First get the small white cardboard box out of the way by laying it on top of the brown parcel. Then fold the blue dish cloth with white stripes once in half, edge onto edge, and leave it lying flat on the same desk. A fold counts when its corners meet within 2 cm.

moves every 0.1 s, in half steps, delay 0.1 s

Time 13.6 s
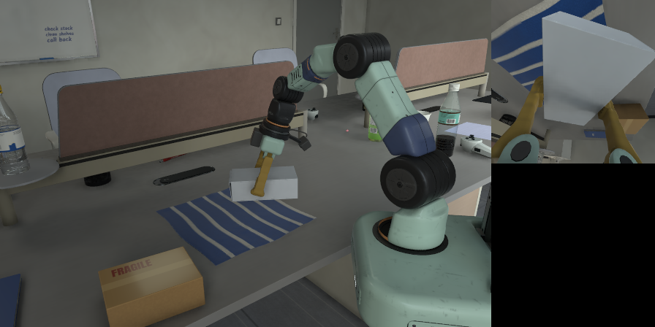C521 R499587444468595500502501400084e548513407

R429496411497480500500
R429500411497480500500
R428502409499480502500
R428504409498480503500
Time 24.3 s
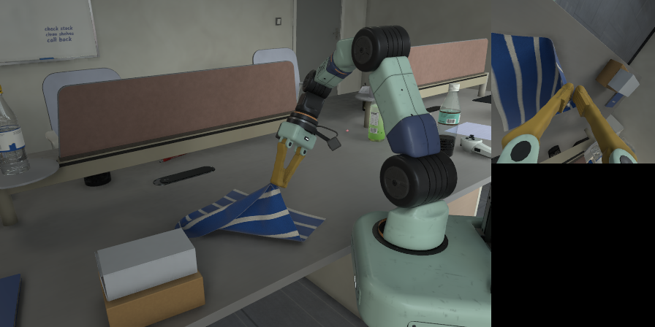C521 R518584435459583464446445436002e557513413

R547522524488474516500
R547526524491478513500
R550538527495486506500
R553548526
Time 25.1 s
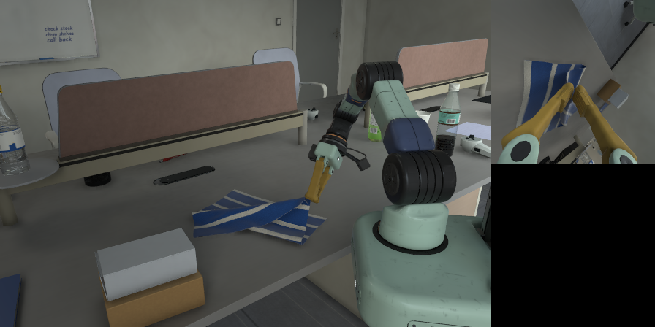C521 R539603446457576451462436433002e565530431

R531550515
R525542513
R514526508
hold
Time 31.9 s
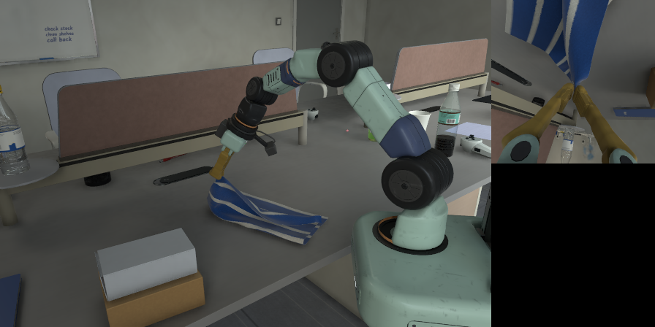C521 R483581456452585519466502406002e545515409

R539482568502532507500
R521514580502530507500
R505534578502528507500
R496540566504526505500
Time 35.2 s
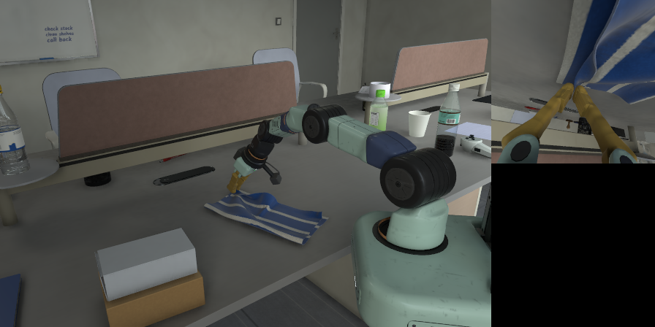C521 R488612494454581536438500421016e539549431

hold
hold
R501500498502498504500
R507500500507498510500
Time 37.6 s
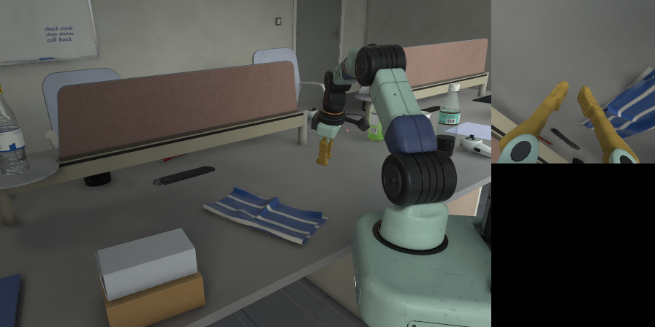C521 R553590488496596529454525414019e561520423

hold
hold
R492508474494510501481
R485516449489520502500
R480522436484526501500
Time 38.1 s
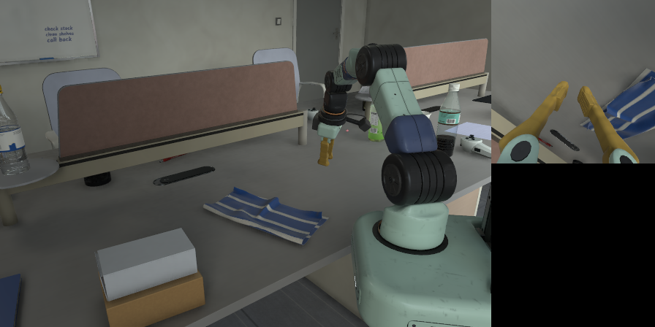C521 R551592483498597526448521417019e560518420

R478524432483528503500
R478524429482528504500
R478524429480528503500
R478524429480528503500
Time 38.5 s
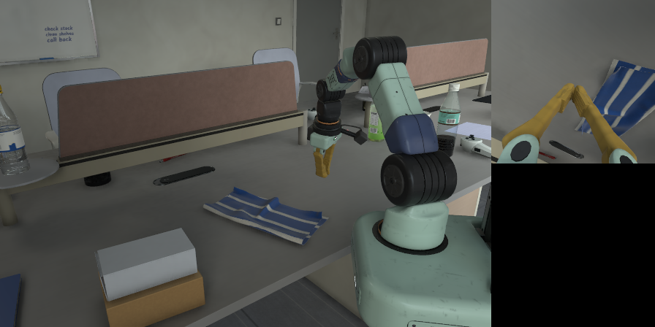C521 R547597470500599516434512426000e558515416

R477526431480528503500
R480528436483526503500
R484534444483524503500
R490540460489516502500
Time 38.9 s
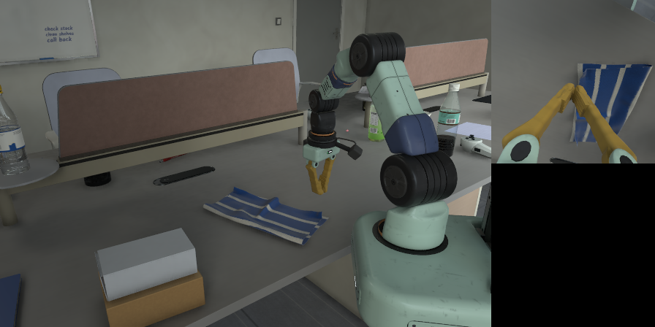C521 R543603455500600502419502441000e556515415

R498544476
R511542496
R520540507
R521534513
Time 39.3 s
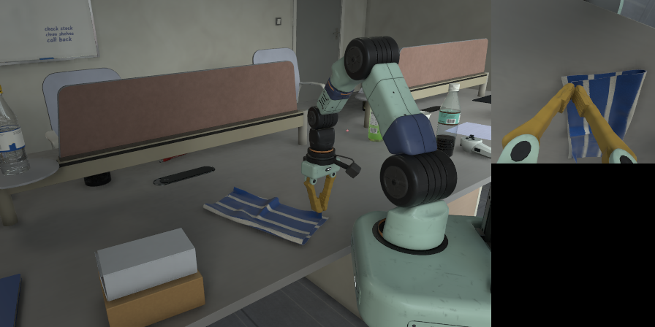C521 R544613453500600500417500444000e555518419

R514524511
R508512506
R503500502
R502484504
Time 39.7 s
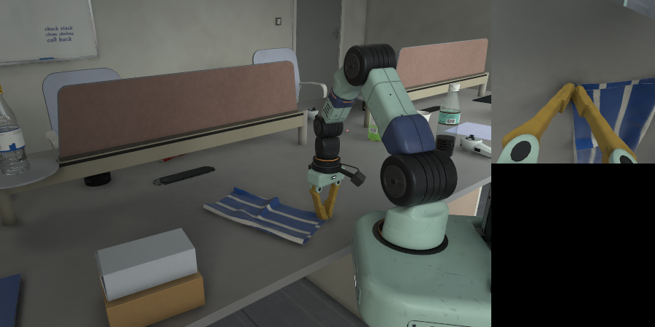C521 R546616454500600500418500443000e556519421

R504464511
R512452534
R518450556
R521460565
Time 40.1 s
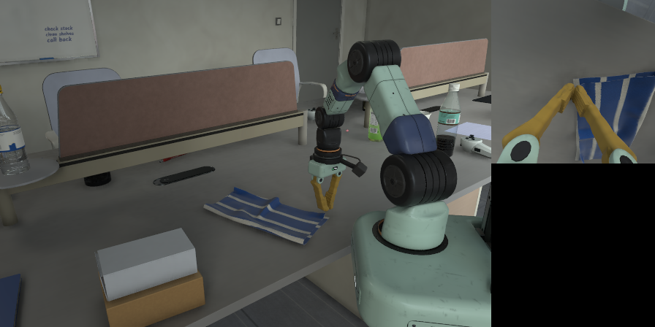C521 R548608459500600500418500443000e558518420

R520472564
R516484546
R508490526
R502496511
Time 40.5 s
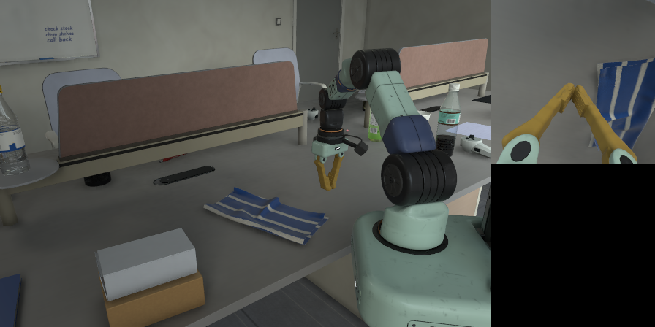C521 R552602470500600500417500443000e560523425

hold
hold
hold
R468500509509504504500
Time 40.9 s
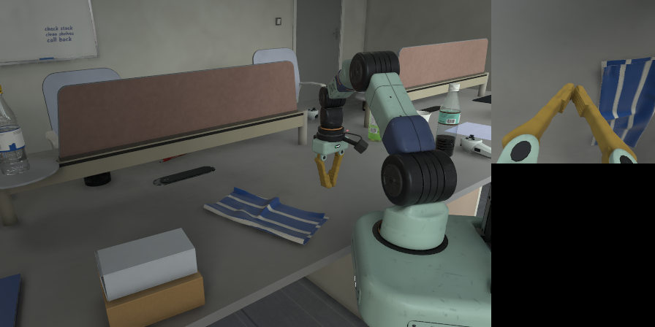C521 R552602471500600500418500443000e560523425

R434500519517508510500
R411498524525510513500
R398498527529510514500
R394498529531512515500
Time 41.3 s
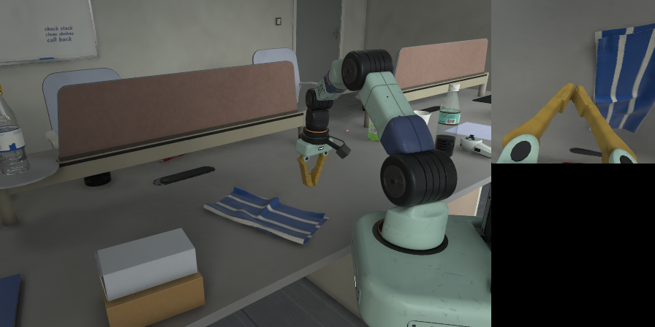C521 R535602476493598517414502449000e553522422

R393498531531512518500
R391498529531512518500
R391498529531512518500
R393498531531512518500
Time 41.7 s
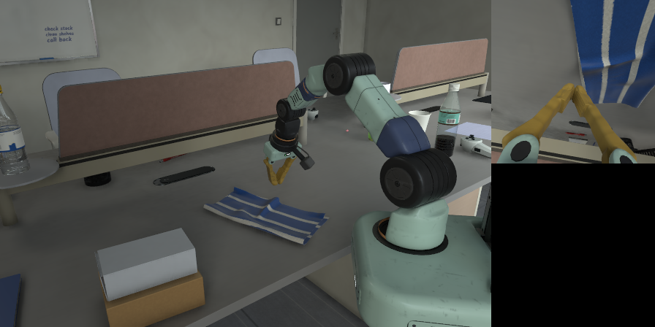C521 R509602483484589542409503459000e544524421

R396498530531510518500
R407506528528510516500
R421514529522508514500
R446528532513504509500
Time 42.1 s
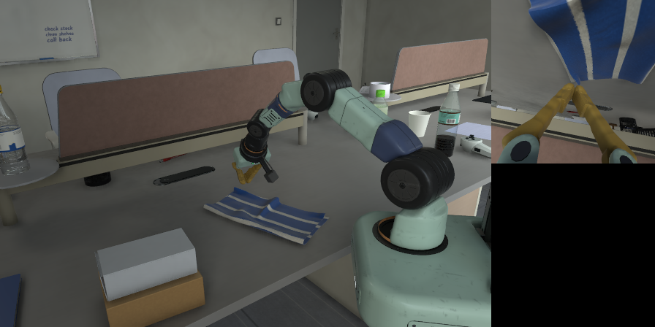C521 R493603488480580557406501465000e535533421

R468538533
R492538538503500502500
R506532542
R512526538
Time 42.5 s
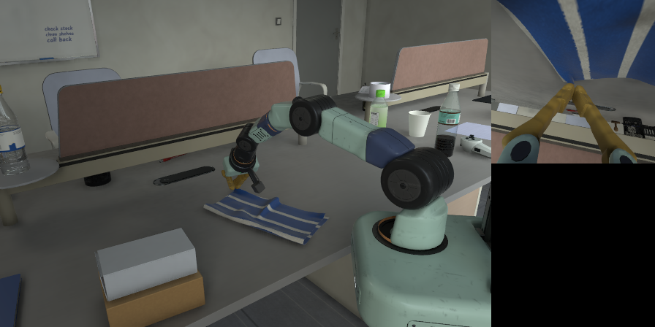C521 R490612497478578559406500466000e532545425

R510522530
R506516519
R501510508
R500504503
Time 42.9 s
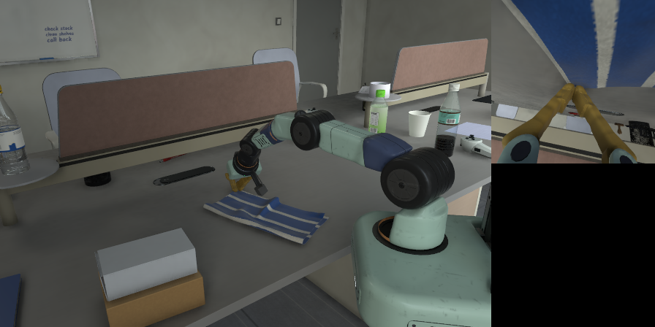C521 R491614500478578559406500466000e533551427

R503500502
R508484503
R515464503
R531450508
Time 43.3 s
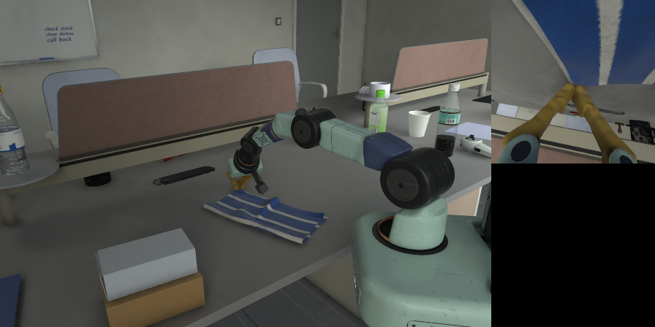C521 R492611501478578559406500466000e534548427

R545448513
R548460513
R540472510
R528482506
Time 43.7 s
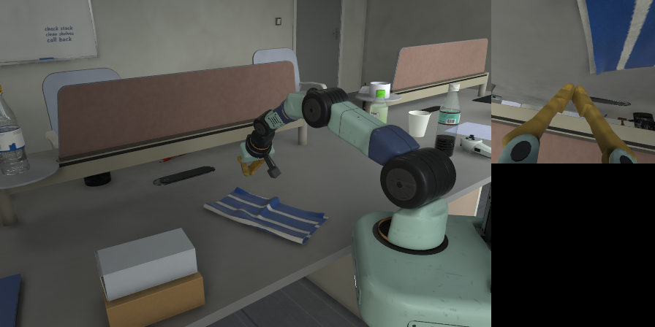C521 R501602503478578559406500465000e540538427

R519490504
R509496502
hold
hold
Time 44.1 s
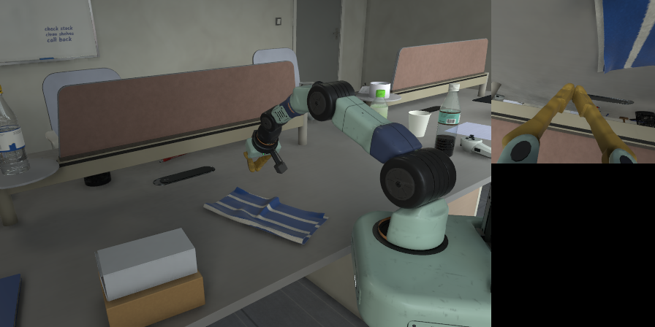C521 R504600503478578559406500466000e541536427

R487504488498486499500
R473506475498472499500
R469506472498466499500
R470510470498466499500
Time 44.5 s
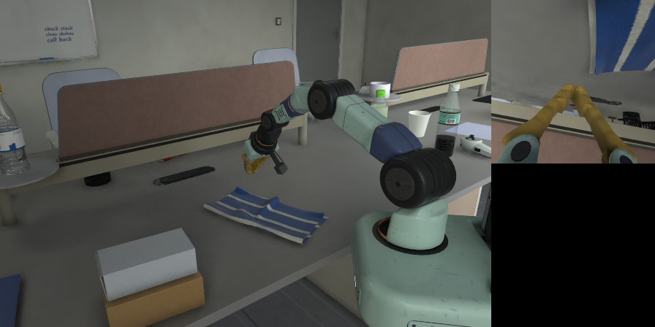C521 R500601499470578554413500451000e541535427

R470512473497466500500
R472518477497470500500
R476530485500480500500
R482540491500490500500
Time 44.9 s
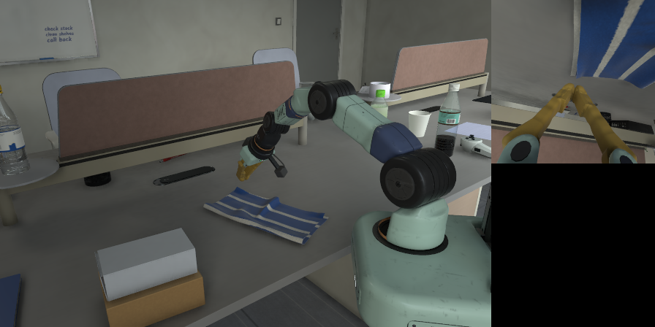C521 R493607494460579546425500434000e541537428

R489542502500496500500
R498536509
R503526510
R502516507
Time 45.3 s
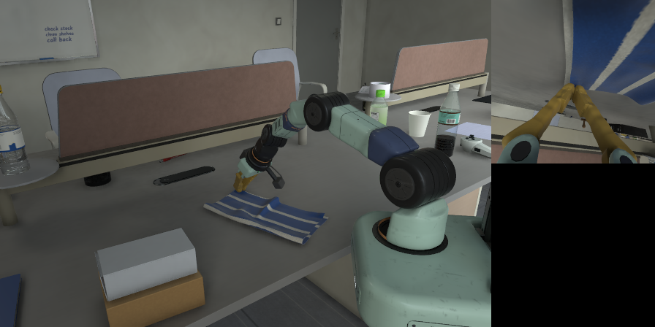C521 R493614496459579546426500433000e540543430

R498502506
R492490507
R483490513
R480498517
